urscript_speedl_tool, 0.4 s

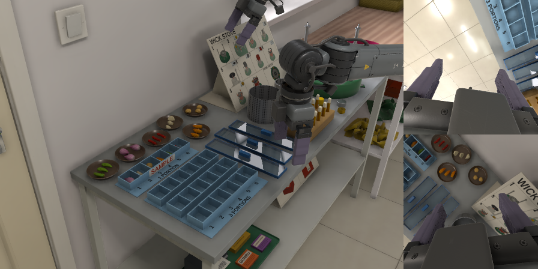R 108 433 1293, -48 87 -4, -30 -12 95, 94. L 199 523 775, 0 100 0, -22 0 97, 94. Base. Camera 739, 0 53 84, 100 0 0

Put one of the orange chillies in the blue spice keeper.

speedl(in_tool([0.000, 0.000, 0.000, 0.00, 0.00, 0.00]), a=5) # right
rq_move(0) # right
speedl(in_tool([0.000, 0.000, 0.000, 0.00, 0.00, 0.00]), a=5) # left
rq_move(0) # left
set_base([0.025, 0.016, -0.235])
